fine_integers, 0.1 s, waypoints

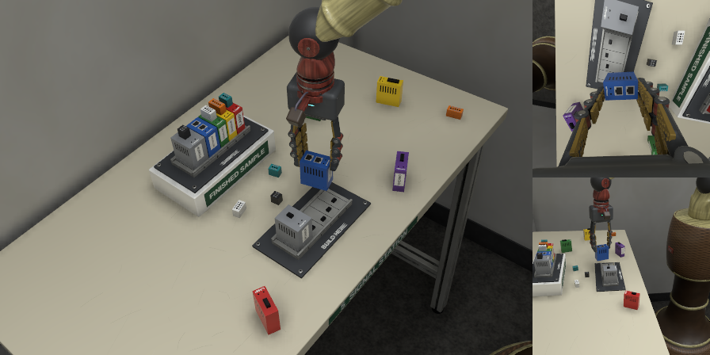R 648 146 1011, 1 -1 -100, 100 9 1, 55. Camera 245 895 1842, 40 -57 -72, -86 -50 -8
64759,14625,101051,21067,23133,-24,5509

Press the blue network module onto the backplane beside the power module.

63449,20814,101051,23469,20704,64,4721
